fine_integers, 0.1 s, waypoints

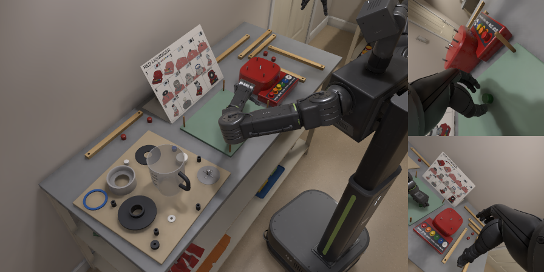R 449 -154 1286, 0 0 -100, 94 35 0, 81, tips 13 -10 103, 18 89 104, 3 90 105, -11 90 102, -24 88 86. L 517 152 892, 22 14 -96, -50 87 1, 35, tips 13 -16 104, 20 -63 105, 5 -63 105, -8 -33 55, -18 -33 50. Base. Camera -378 1042 2051, 54 -40 -74, -61 -79 -1
44900,-15433,128570,-17938,-25787,-3,8060,1254,-1042,10327,1775,8905,10425,331,8966,10526,-1055,8996,10216,-2368,8787,8574,51692,15236,89209,-7446,27853,1172,3466,1294,-1568,10447,2017,-6319,10490,534,-6268,10504,-849,-3333,5493,-1808,-3290,4999,0,0,0

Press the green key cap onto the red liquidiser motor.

44883,-15364,128580,-17941,-25733,-59,8060,1252,-1034,10329,1776,8898,10428,330,8961,10529,-1056,8989,10218,-2367,8783,8577,51688,15300,89442,-7250,28376,815,3590,1301,-1562,10448,2012,-6328,10487,530,-6218,10532,-859,-3329,5378,-1755,-3339,4927,53,-65,10
